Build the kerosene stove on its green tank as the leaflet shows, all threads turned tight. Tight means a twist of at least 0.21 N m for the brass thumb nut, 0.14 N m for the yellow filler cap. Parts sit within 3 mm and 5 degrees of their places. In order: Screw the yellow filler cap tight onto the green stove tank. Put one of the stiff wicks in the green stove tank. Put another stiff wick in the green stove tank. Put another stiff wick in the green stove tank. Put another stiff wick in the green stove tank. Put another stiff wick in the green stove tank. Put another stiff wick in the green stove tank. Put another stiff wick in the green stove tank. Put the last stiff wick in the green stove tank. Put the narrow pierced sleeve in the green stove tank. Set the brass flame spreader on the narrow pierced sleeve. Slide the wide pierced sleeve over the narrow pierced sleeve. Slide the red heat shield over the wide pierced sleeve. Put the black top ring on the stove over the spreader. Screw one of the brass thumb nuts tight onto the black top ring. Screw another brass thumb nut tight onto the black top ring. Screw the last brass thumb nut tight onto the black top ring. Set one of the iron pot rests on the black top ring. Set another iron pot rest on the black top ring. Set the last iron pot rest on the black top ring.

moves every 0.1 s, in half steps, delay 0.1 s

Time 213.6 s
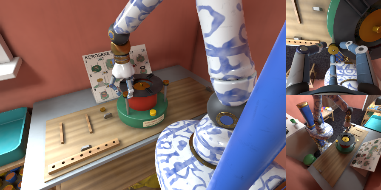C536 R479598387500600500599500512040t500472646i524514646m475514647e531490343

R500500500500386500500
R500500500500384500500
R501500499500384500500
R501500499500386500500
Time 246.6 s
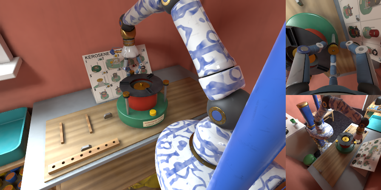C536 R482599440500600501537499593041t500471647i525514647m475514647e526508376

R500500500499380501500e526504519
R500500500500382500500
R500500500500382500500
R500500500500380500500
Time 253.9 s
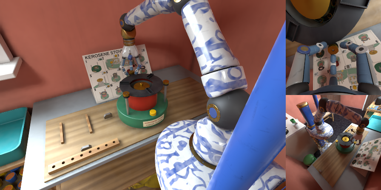C536 R482598440499600500406499533040t500472647i524514646m475514647e535510382

R500500500500380500500
R500498500500382500500
R500500500500380500500
R501500499500380500500
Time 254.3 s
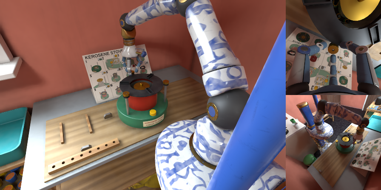C536 R482598440499600500413499450040t500472647i524514646m475514647e539512385

R500500500500380500500
R500500500500380500500e522518520
R500500500500380500500t500506500i496497500m505497500
R500500500500382500500t500511500i491494500m510495500
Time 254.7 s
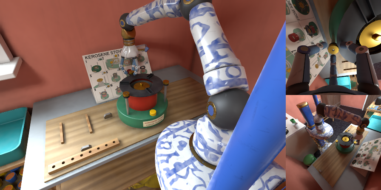C536 R482598440499600499481499402040t500472647i524514646m475514647e543515389

R501500499500406500500t500506500i495497500m506497500
R500500500500452500500t500504498i494497498m506497497
R499500499500486500500t500507496i491495495m509495495
Rt500509496i489494495m511494495
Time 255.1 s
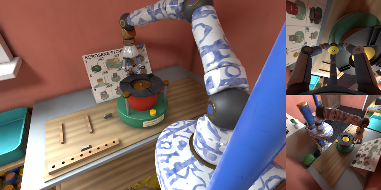C536 R482598440499600499534499406025t500479646i518511646m482510646e546518391

Rt500507497i492495496m507496497
R500498500500526500500t500507497i491495496m508495497
R500498500500570500500t500506498i493495497m507496497
R500498500501602501500i492496497
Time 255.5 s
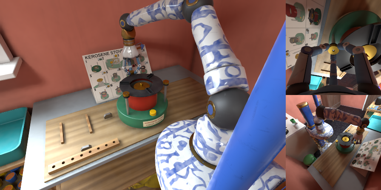C536 R482599440499600499522499403023t500480646i518509646m484510646e545517391

R499498499500614500500t500507498m507495497
R499498499500616500500t500508497i489496495m507494496e485486486
R500498500500616500500t500509496i488496494m509493495
R501498499500616500500t500510496i486495494
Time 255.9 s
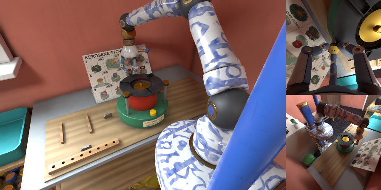C536 R482599440499600499445499417023t500480646i518509646m484510646e542514388

R499498499500614500500i487495494
R499498499500614500500
R499498499500616500500m510493495
R500498500500616500500
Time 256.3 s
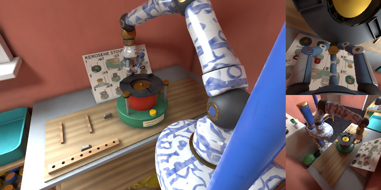C536 R482599440499600500401499484022t500480646i517509645m484509646e538511385

R500498500500616500500
R500498500500614500500
R499498499500614500500
R499498499500616500500
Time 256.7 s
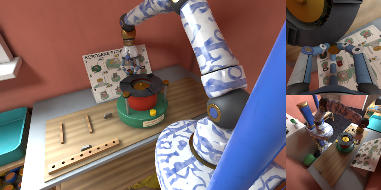C536 R482599440500600500422500562022t500480646i517509645m483509646e533510381

R499498499500616500500
R500498500501616501500
R500498500501614501500
R500498500500614500500
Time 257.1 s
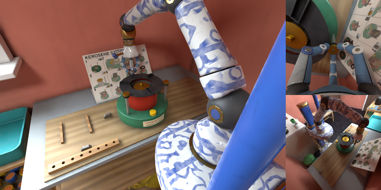C536 R482599440500600500493500600022t500481646i517509645m483509646e529509378

R500498500500616500500
R500498500500616500500e485500489
R500498500500616500500
R500498500500614500500t500504498i494497497m505495497
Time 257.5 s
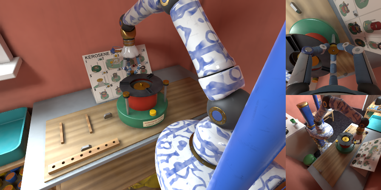C536 R482599440500600500569500573022t500481646i517509645m483510646e525508375

R499498499500614500500t500499500i499500500m500499500
R499498499500592500500i500502500m498499500
R499498499500548500500t500498500i500503500m497498500
R500500500t500498500i501502500m498498500
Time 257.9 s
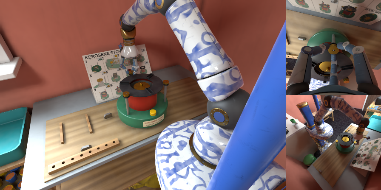C536 R482598440500600500599500511026t500480646i519509646m482512647e521509373

Rt500497500i501502500m498500500
Rt500493500i505504500m495503500
Rm495503500
hold
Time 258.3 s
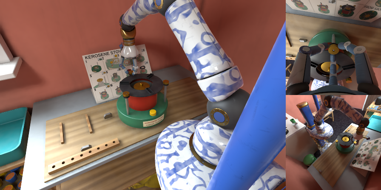C536 R482599440500600500600500509031t500476646i520511646m480511647e521509373

hold
R500500500500468500500m499501500
R500500500500434500500
R500498500500420500500i501500501
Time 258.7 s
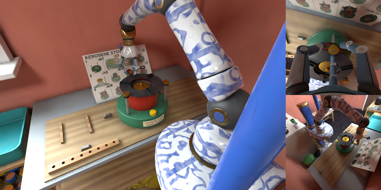C536 R482599440500600500597500524040t500472646i524514646m476514647e521509373

R500498500500418500500t500502501i499499501m502499500
R500500500500418500500t500507500i494497500m507496500
R500500500500424500500t500511500i490494500m510494500
R503500500500452500500t500503499i495497499m504497499
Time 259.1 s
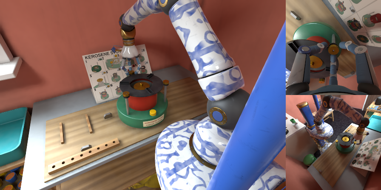C536 R482599440500600500568500574033t500476647i522512647m479512647e524509375

Rt500501500i499500500m501500500
Rt500501500i498499499m503499499
Rt500506498i492496497m508496497
R500498500t500510496i487493494m514493494
R500498500500508500500t500512494i484491492m517491491
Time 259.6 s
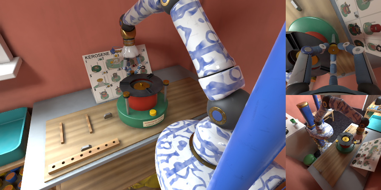C536 R482599440500600500557500582025t500480646i518510646m482510647e525508375

R500498500500534500500t500517492i479488488m523488487
R500498500501560501500i478488487
R499498501501572501500t500518491i477488486m522487486
R499498501500564500500t500520490i473488483m523484484
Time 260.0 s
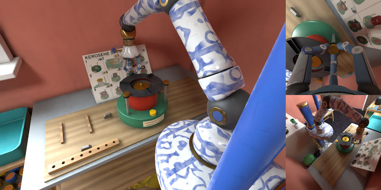C536 R482599440500600500573500568021t500481646i518508646m485510646e524508375

R499498501500538500500t500522488i469488480m525481481
Rt500523488i468489480m525478480
R500498500500504500500t500517492i475495487m518481486
Rt500518491i473495486m519479485
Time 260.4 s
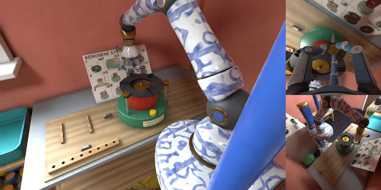C536 R482599440500600500590500544020t500482645i517505645m486513646e522508374

Rt500520489i470494483m522477482
R500498500500514500500
R500498500500556500500t500517491i474497486m518478485
R500498500500596500500t500515493i476499489m515479488
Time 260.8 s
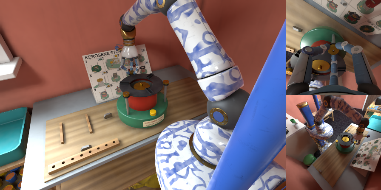C536 R482599440500600500592500540020t500482646i517505645m486513646e522509374

R501498499501614499500t500513494i478502490m512479489
R501498499501602499500t500511495i479504492m510479491
R500498497500562500500i479506493m509478491
Rt501510495i480507493m508479491e503498500
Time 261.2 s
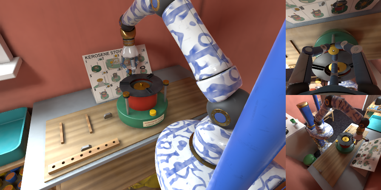C536 R482599440501600500596500472021t500482645i518503645m486514646e518509371

R501498499t501510496
Rt501509496i480507494m508479492
Rt501509496i481507494m508480492
Rt501506497i488503496m507489495
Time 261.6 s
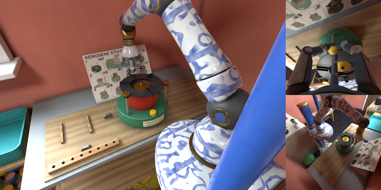C536 R482599440500600500593500463021t500482646i518502645m486514646e518509372

R500496497t500502499i497501499m501497499
Rt500499500i501501500m499500500
Rt500499500m498500500
Rt500498500i501502500m498500500
Rt500498500i501502500m497501500
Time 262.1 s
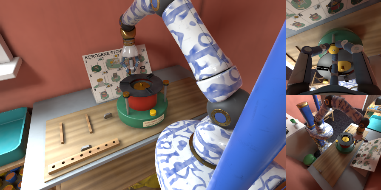C536 R482598440500600500593500462026t500480646i521502646m484515646e518509371

Rt500493500i505507500m493502500
Rt500493500i506508500m493500500
Ri504511500m494499500
Ri501507500
Rt500499501i499504501m498499500
